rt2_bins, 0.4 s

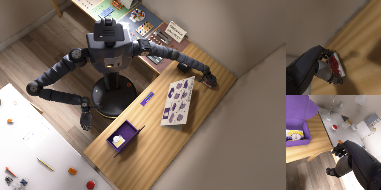R 452 -253 202, 0 1 -100, 97 -26 0, 52, tips 14 13 125, 21 80 125, 3 80 125, -13 81 121, -28 83 109. L 287 854 56, -14 18 -97, -77 -64 -1, 88, tips 15 3 125, 21 -100 126, 4 -100 126, -13 -98 122, -28 -97 105. Base. Camera 817 -96 1683, -31 18 -93, 25 96 10

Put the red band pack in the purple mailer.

0 128 128 128 128 128 128 117 128 128 128 128 128 128 128 128 128 128 128 128 128 128 128 128 128 160 128 128 128 60 128 128 128 128 128 128 128 128 128 128 128 128 128 128 128 128 128 128
